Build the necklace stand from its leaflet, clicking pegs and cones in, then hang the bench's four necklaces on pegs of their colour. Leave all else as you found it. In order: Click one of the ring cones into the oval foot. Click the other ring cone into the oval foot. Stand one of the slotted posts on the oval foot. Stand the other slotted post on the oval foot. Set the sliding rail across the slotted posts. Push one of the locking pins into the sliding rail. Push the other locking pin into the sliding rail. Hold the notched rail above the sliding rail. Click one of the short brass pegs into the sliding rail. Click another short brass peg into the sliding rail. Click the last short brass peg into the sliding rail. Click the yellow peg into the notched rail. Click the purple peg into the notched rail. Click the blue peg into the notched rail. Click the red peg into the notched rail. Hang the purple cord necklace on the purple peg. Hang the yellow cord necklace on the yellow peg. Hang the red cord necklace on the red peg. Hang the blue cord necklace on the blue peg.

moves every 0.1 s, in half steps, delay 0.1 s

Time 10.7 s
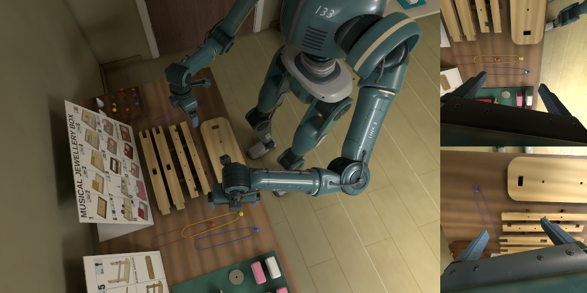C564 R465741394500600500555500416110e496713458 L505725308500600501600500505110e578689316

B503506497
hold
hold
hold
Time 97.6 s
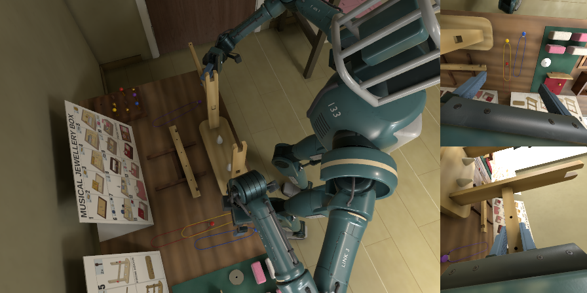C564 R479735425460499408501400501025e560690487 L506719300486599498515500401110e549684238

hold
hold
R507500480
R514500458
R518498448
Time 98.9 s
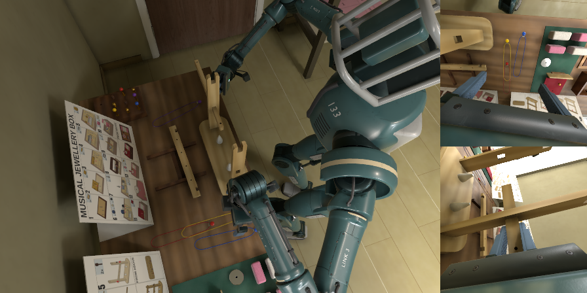C564 R487734403461498408501400501025e560691487 L506719300486599498515500401110e549684238

hold
R500502500500500500523
hold
R500500500
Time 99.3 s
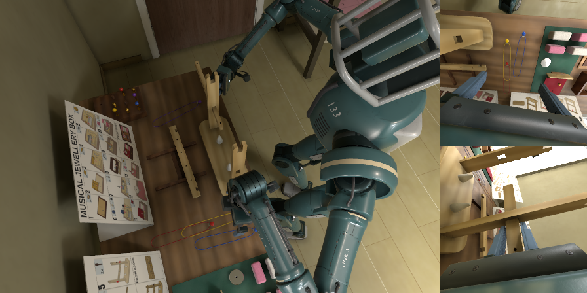C564 R487735403461498408501400501034e560691487 L506719300486599498515500401110e549684238

hold
hold
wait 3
R508500520
R518500540
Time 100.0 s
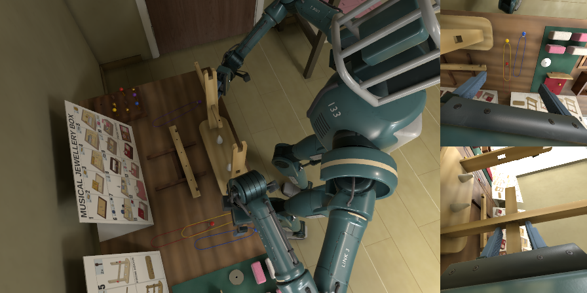C564 R487735403461498408501400501048e560691487 L506719300486599498515500401110e549684238

R527500556500502500500
R532500558500508500500
R532508537500522500500
R529516508499538498500
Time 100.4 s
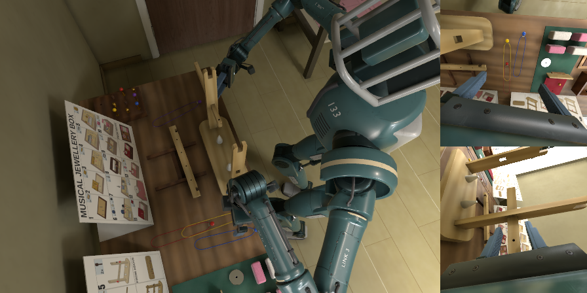C564 R492735414459499409501400501048e568689492 L506719300486599498515500401110e549684238

R522510491501546497500
R517500483502546499500
R516494466502534499500
R519490445502522499500e510538494
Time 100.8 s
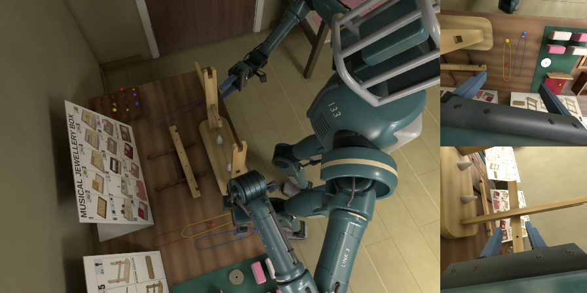C564 R497736412430499429501400501048e584699495 L506719300486599498515500401110e549684238

R516488442502514499500e492530490
R511492453502508499500
R506496472500504500500
hold
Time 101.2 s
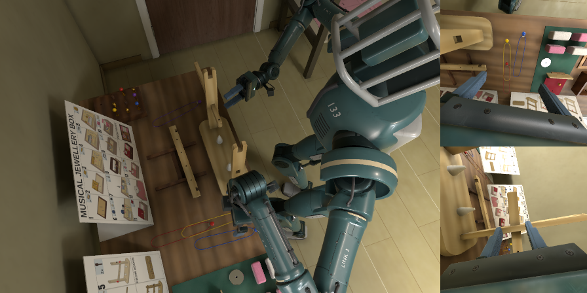C564 R500734401423500436500400500048e582704494 L506719300487599498515500401110e549684238

hold
hold
R482502488500502500500
R464502474
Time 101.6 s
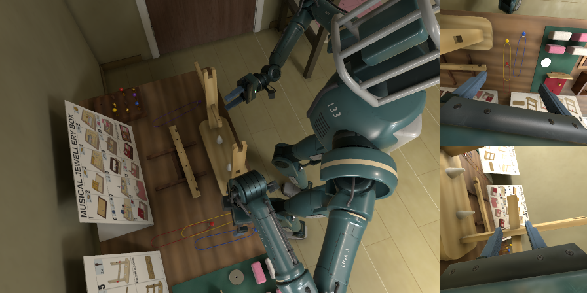C564 R500734401423500436500400500048e581705493 L506719300486599498515500401110e549684238

R458502469
R461500472
R466500475
R471500477
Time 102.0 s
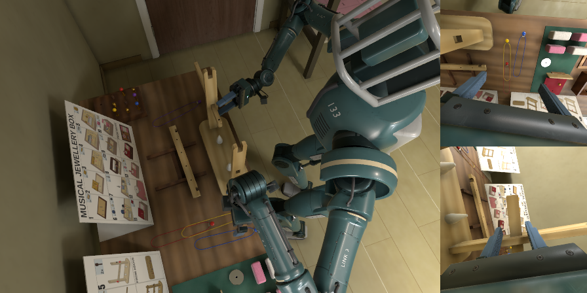C564 R492734395423500437500400500048e573708489 L506719300486599498515500401110e549684238

R481500486
hold
hold
R503500501500500500460
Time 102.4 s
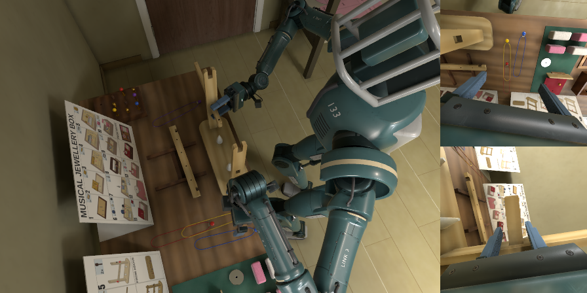C564 R488734392423500437500400500048e569709487 L506719300486599498515500401110e549684238

R502500499500500500460
R500500500500500500460
R500500500500500500464
hold
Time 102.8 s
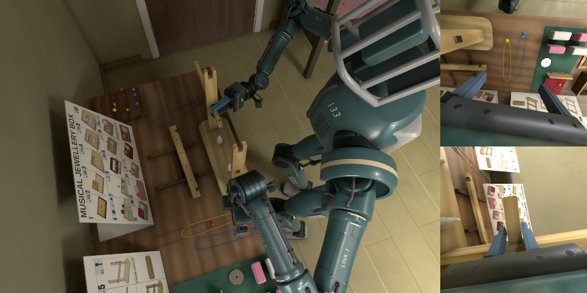C564 R488734392423500437500400500027e569709487 L506719300486599498515500401110e549684238

hold
hold
hold
R506500478
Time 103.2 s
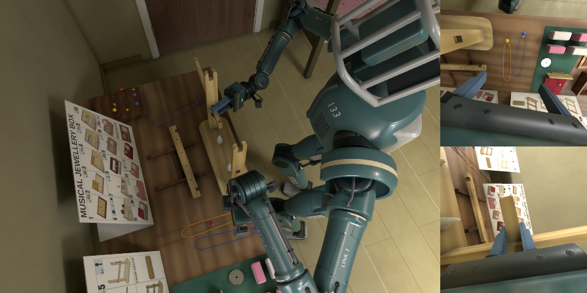C564 R488734392423500437500400500025e569709487 L506719300486599498515500401110e549684238

R515500455
R521500438
R524500430500500500500
R527500427
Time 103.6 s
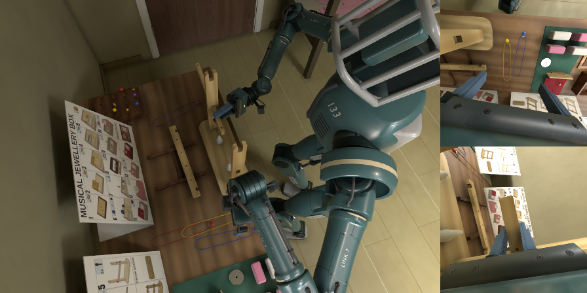C564 R492734382422500437500400500025e563713481 L506719300486599498515500401110e549684238

R525500428e457518457
R525500428e456518453
R524498430
R520500443
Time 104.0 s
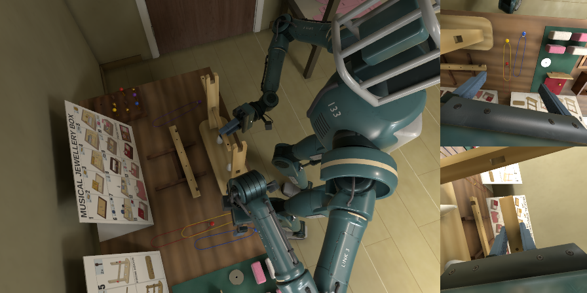C564 R497734368422500437500400501025e556716474 L506719300486599498515500401110e549684238

R515498457
R509500475
hold
hold
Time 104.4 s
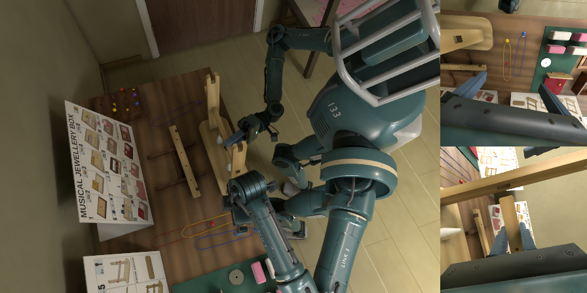C564 R500734358422500437500400501025e551720466 L506719300486599498515500401110e549684238

hold
R504500488
R507500474
R508500471
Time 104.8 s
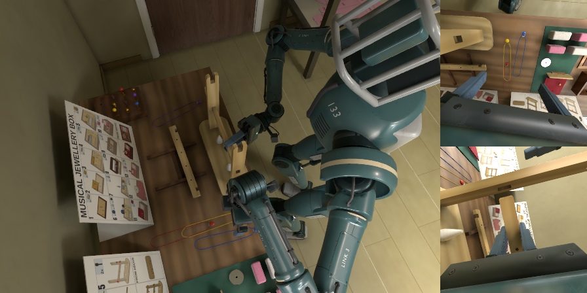C564 R501734356423500437500400501025e550721464 L506719300486599498515500401110e549684238

R508500477
R504500483
R502500488
R503498492
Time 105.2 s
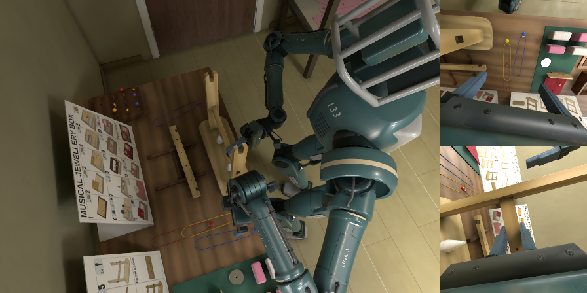C564 R502734352422500437500400501025e549723461 L506719300486599498515500401110e549684238

R507500495
R504500494
R502500493
hold
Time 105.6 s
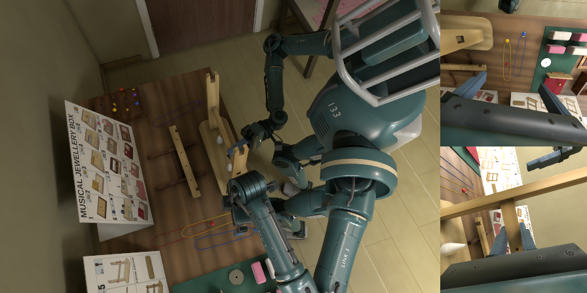C564 R503734350422500437500400501025e548724460 L506719300486599498515500401110e549684238

hold
hold
hold
hold
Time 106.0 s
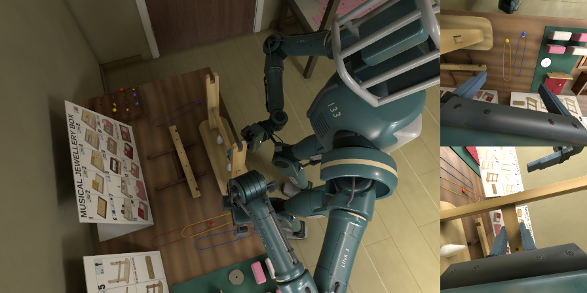C564 R503734350422500437500400501025e548724459 L506719300486599498515500401110e549684238

hold
R505500485
R509500473
R511500468
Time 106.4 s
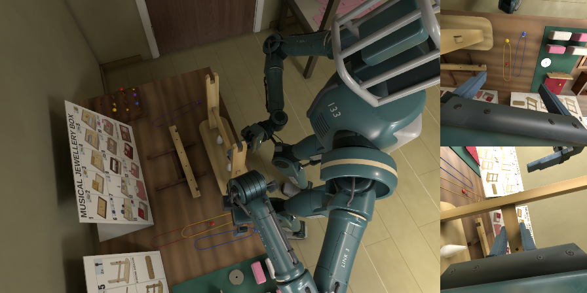C564 R503734349422500437500400501025e548724458 L506719300486599498515500401110e549684238

R510500472
R507500484
hold
R498500505e495490504
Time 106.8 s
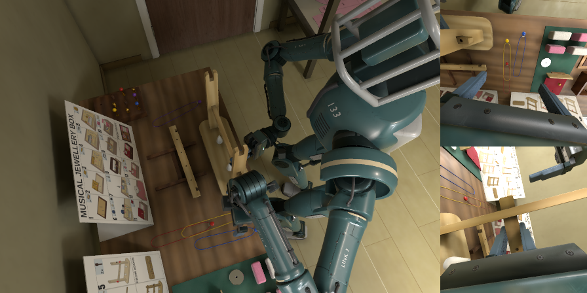C564 R505734343422500437500400501025e547727453 L506719300486599498515500401110e549684238

R496500510e497488510
R497500508e501496508
hold
hold
